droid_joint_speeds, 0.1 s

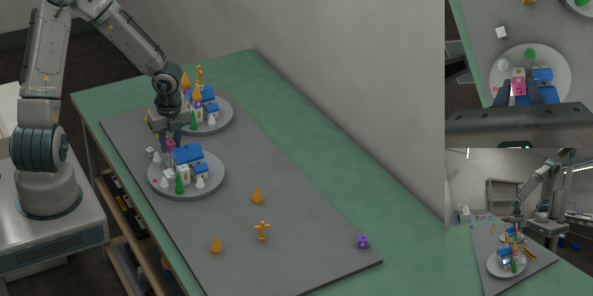R joints -61 33 -58 131 49 41 56, 429 93 923, 0 2 -100, 100 0 0, 30. Torso joints 543. Base. Camera -89 -1307 2052, 35 71 -61, 90 -44 0

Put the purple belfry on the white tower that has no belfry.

[-0.24, -0.18, -0.31, -0.02, -0.31, 0.16, 0.23, 0.73, 0.002, 0.000, 0.000, 0.00]
